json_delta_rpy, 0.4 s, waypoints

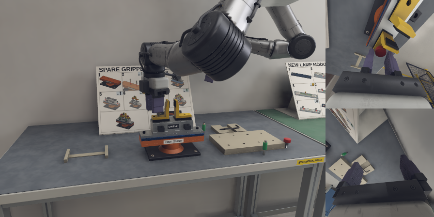R 189 -233 209, 23 0 -97, 0 -100 0, 94. L 358 167 167, 0 0 -100, -67 74 0, 29. Base. Camera 179 923 392, 19 -94 -28, -98 -20 0

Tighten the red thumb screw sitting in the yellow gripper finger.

{"right": {"position": {"x": -0.1, "y": -0.2, "z": -0.1}}, "left": {"position": {"x": -5.6, "y": 4.2, "z": -1.0}, "rotation": {"roll": 0.0, "pitch": -0.2, "yaw": 29.1}, "grip": 0.00}, "base": {"forward": 0.1, "left": 0.0, "turn_left": 0.0}}
